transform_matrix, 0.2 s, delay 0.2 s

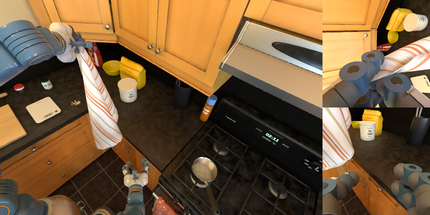R 481 -40 1097, 66 71 -24, 74 -68 0, 47, tips 0 -36 116, 16 34 117, -15 34 118. L 495 258 1602, 66 62 -42, -25 -35 -90, 0, tips 0 -3 112, 24 2 114, -24 4 113. Camera 296 -293 1870, 53 41 -74, 67 -74 8
right matrix: 0.162 0.736 0.658 0.481 0.176 -0.677 0.714 -0.040 0.971 0.000 -0.239 1.097; gripper: 0.047; thumb: 0.000 -0.036 0.116; index: 0.016 0.034 0.117; middle: -0.015 0.034 0.118
left matrix: 0.706 -0.250 0.662 0.495 -0.704 -0.348 0.619 0.258 0.076 -0.903 -0.422 1.602; gripper: 0.000; thumb: 0.000 -0.003 0.112; index: 0.024 0.002 0.114; middle: -0.024 0.004 0.113

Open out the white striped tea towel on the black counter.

right matrix: 0.100 0.743 0.662 0.460 0.113 -0.669 0.734 0.029 0.989 0.002 -0.151 1.091; gripper: 0.048; middle: -0.015 0.035 0.118
left matrix: 0.706 -0.250 0.662 0.495 -0.704 -0.348 0.619 0.257 0.076 -0.903 -0.422 1.602; thumb: 0.000 -0.014 0.102; index: 0.016 0.011 0.108; middle: -0.016 0.011 0.108
